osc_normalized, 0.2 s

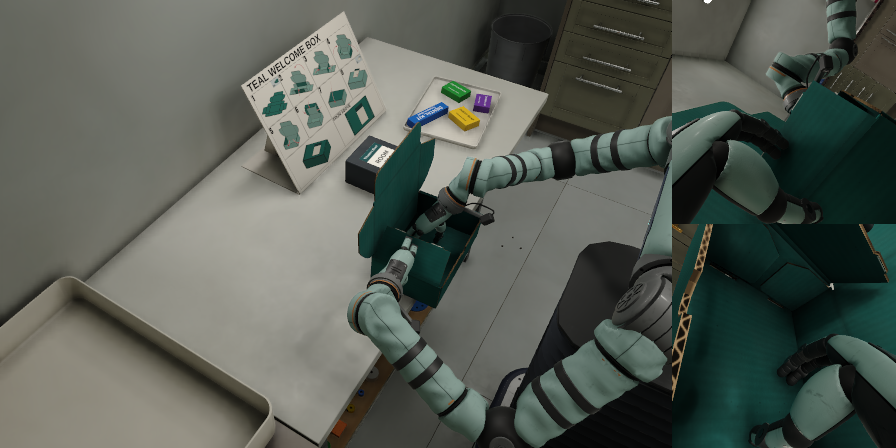R 496 41 860, 8 -5 -100, 62 79 1, 51, tips 11 6 104, 18 70 105, 3 71 105. L 485 185 946, 21 -60 -77, -2 79 -62, 58, tips 13 -4 105, 17 -76 105, 4 -74 105. Base. Camera 225 882 1860, 35 -58 -73, -86 -51 0

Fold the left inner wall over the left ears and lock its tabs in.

[0.000, 0.000, 0.000, 0.000, 0.000, 0.000, -0.27, 0.000, 0.000, 0.000, 0.000, 0.000, 0.000, 0.000, 0.000, 0.000, 0.002, -0.068, -0.109, 0.081, -0.052, 0.002, -0.45, 0.000, 0.000, 0.000, 0.000, 0.000, 0.000, 0.000, 0.000, 0.000, 0.000, 0.000, 0.000]
